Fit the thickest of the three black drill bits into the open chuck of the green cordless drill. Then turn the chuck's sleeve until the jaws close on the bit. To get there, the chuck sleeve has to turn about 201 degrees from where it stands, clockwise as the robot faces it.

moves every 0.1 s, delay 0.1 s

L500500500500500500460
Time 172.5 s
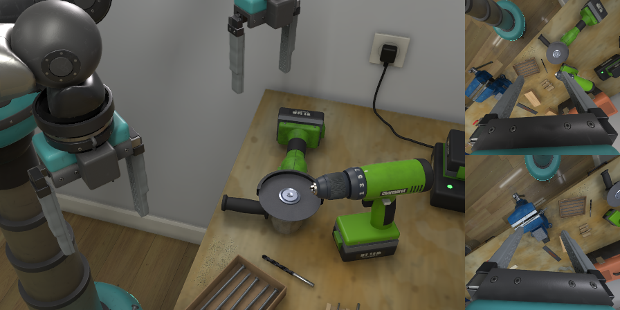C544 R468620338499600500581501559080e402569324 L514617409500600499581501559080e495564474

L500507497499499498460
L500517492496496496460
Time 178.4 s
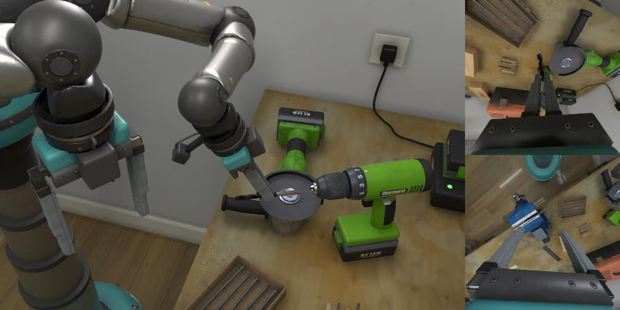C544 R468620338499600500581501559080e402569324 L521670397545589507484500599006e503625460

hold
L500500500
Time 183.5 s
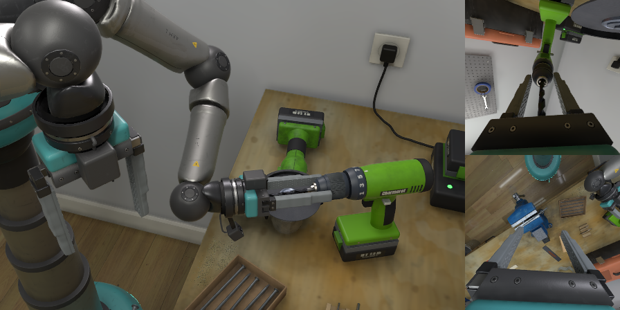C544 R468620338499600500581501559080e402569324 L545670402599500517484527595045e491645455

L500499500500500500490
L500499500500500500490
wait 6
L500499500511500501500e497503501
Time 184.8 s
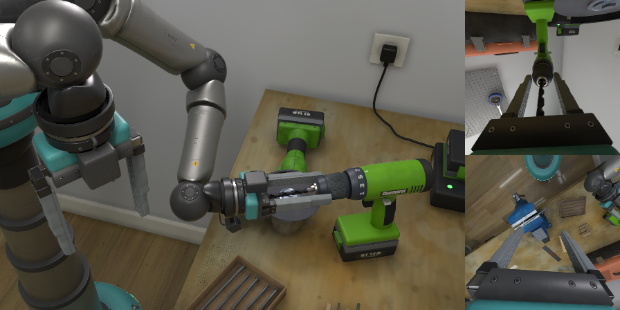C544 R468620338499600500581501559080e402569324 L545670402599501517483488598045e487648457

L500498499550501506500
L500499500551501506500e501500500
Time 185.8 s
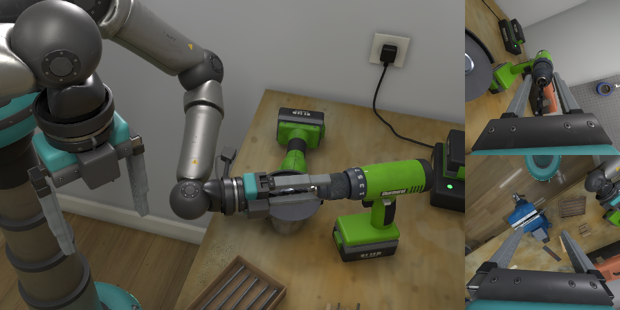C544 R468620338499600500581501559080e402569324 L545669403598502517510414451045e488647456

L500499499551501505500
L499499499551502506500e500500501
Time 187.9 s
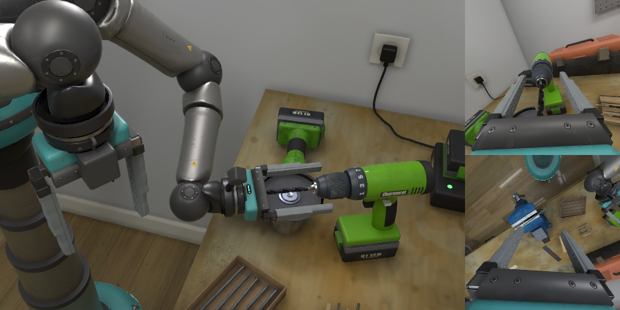C544 R468620338499600500581501559080e402569324 L545669402599500517516522404072e487648457

L479500496e484513500
L467498495e474519500
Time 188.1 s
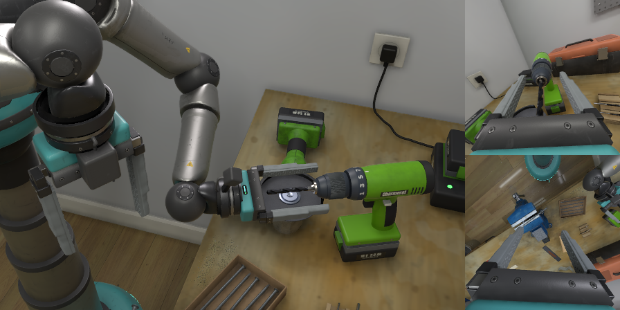C544 R468620338499600500581501559080e402569324 L541669401599500517516522404072e484651457

L459495493e465524499
L456493492e458525497
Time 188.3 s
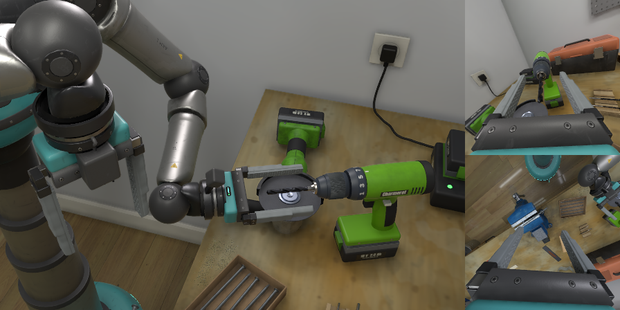C544 R468620338499600500581501559080e402569324 L529668400599500517516522404072e476656457

L455491492499500499500e455523496
L459488493e457518496
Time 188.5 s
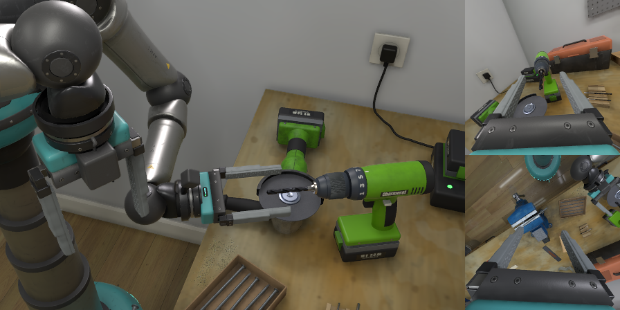C544 R468620338499600500581501559080e402569324 L522667398599500517516522404072e466661456

L465488495e460514495
L473489496e466509495
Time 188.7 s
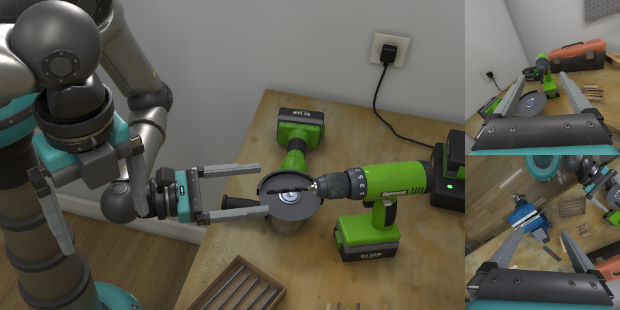C544 R468620338499600500581501559080e402569324 L512664397599500517516522404072e458664455

L480491497e473506496
L489495498
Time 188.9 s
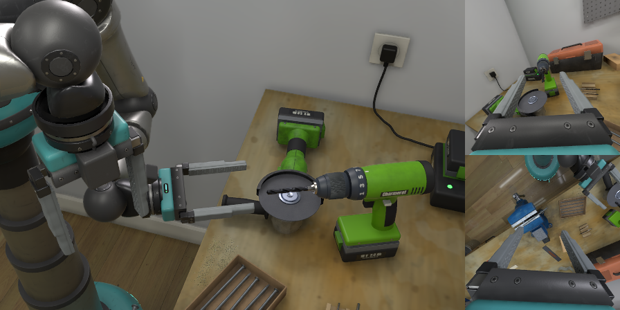C544 R468620338499600500581501559080e402569324 L509662396599500517516522404072e451666454

L496498499
hold
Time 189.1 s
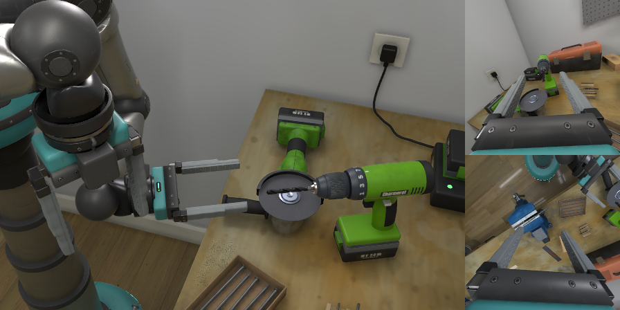C544 R468620338499600500581501559080e402569324 L508662396599500516516522404072e450666454

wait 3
L501501500
hold
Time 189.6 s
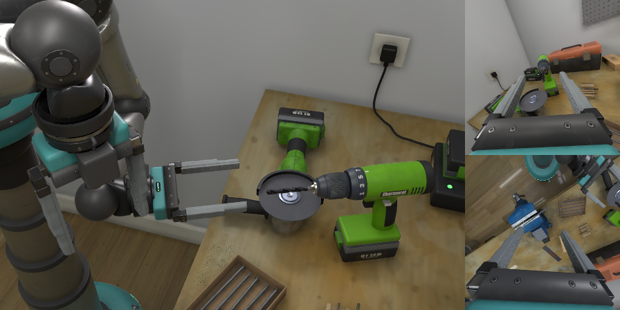C544 R468620338499600500581501559080e402569324 L508662396599500516516522404072e450666454

hold
hold
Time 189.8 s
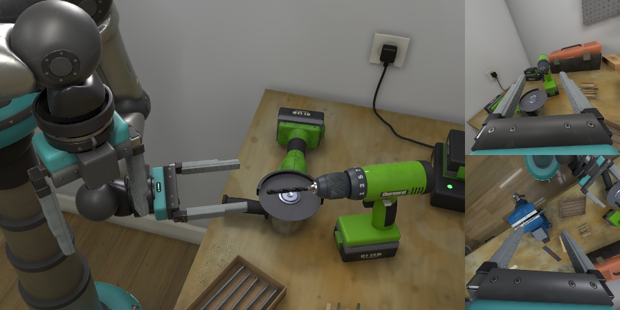C544 R468620338499600500581501559080e402569324 L508662396599500516516522404072e451666454

hold
hold
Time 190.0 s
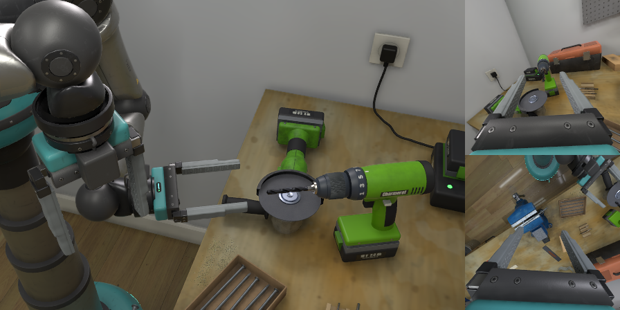C544 R468620338499600500581501559080e402569324 L508662396599500516516522404072e451666454

hold
hold
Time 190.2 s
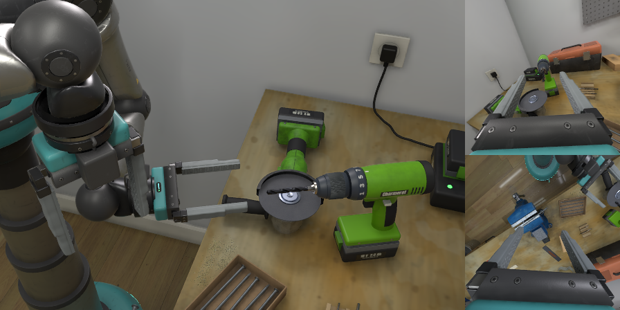C544 R468620338499600500581501559080e402569324 L508662396599500516516522404072e451666454

hold
hold
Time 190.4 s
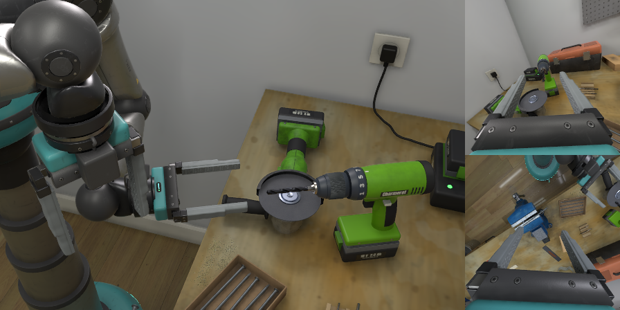C544 R468620338499600500581501559080e402569324 L508662396599500516516522404072e451666454

done
